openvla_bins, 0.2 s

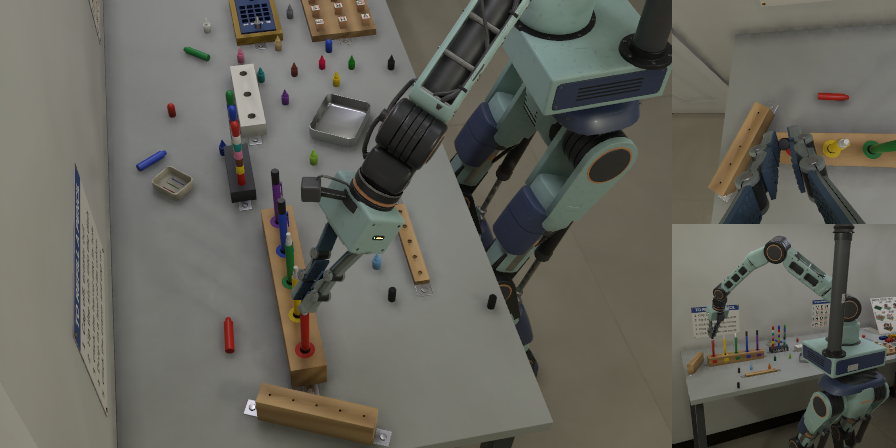R -38 96 1178, -46 73 51, -44 -68 58, 13. Base. Camera 1921, 0 -65 -76

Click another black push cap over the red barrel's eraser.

123 133 131 139 143 115 0 128 128 128
